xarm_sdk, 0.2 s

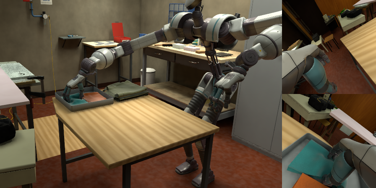R 917 -317 754, 2 0 -100, 100 2 2, 66, tips 22 17 153, 30 101 155, 6 107 154. L 542 606 935, 10 1 -100, -99 -10 -10, 80, tips 21 -8 153, 30 -108 155, 5 -108 155. Base. Camera 1519 1389 1372, -53 -79 -31, -83 55 3
right.set_servo_cartesian([917.1, -317.4, 753.7, 179.0, 0.1, 90.9])
right.set_gripper_position(474)
right.move_thumb(21.6, 17.4, 153.2)
right.move_index(29.9, 101.0, 154.8)
right.move_middle(6.0, 107.2, 154.2)
left.set_servo_cartesian([541.8, 606.5, 934.8, -174.5, -0.2, -84.3])
left.set_gripper_position(569)
left.move_thumb(21.4, -8.1, 153.2)
left.move_index(29.7, -108.1, 154.7)
left.move_middle(5.3, -108.2, 154.7)
base.move(0.0, 0.0, 0.0)

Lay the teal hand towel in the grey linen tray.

right.set_servo_cartesian([917.0, -317.4, 753.0, 179.1, 0.0, 90.9])
right.set_gripper_position(200)
right.move_thumb(23.6, 42.1, 149.1)
right.move_index(29.8, 82.9, 152.6)
right.move_middle(6.0, 95.1, 153.1)
left.set_servo_cartesian([542.0, 606.4, 934.7, -174.6, -0.2, -84.3])
left.set_gripper_position(571)
left.move_thumb(21.4, -7.9, 153.2)
left.move_index(29.6, -108.4, 154.7)
left.move_middle(5.4, -108.4, 154.7)
